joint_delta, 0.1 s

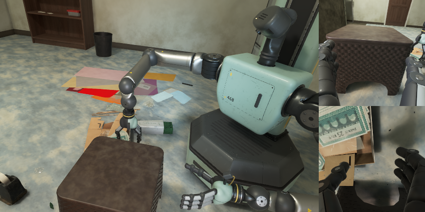R joints 82 66 -97 105 -76 -6 -23, 459 -380 117, 0 1 -100, -87 48 1, 87, tips 0 -53 145, 23 52 147, 0 51 147, -23 51 147. L joints -9 54 -31 130 3 0 127, 475 83 267, 69 -72 -1, -72 -69 0, 126, tips 0 76 145, 23 -74 147, 0 -74 147, -23 -74 147. Torso joints 10. Camera 857 370 841, -53 -68 -51, -81 57 8

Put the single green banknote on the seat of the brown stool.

R537490469478502519550501t500499500i500500500m500500500r500500500 L500499499498500502498500 T502
